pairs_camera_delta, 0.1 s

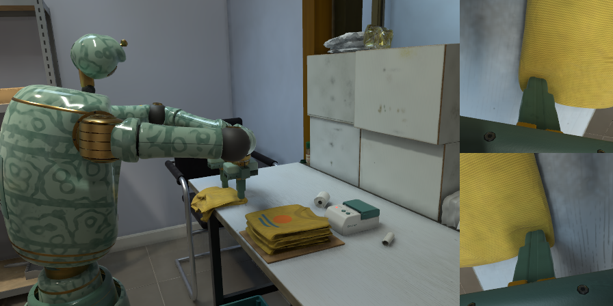R 39 147 1290, 2 95 31, 93 -14 34, 0. L -18 123 1414, 7 98 17, -93 12 -34, 0. Base. Camera 1228, -6 -97 -24

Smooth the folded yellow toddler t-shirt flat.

R: position x=+0 y=+4 z=+1 | L: position x=+1 y=+3 z=+1 rotation rx=+0.0 ry=-0.1 rz=-0.1 grip=+1 | base forward=+0 left=+0 turn_left=+0.0
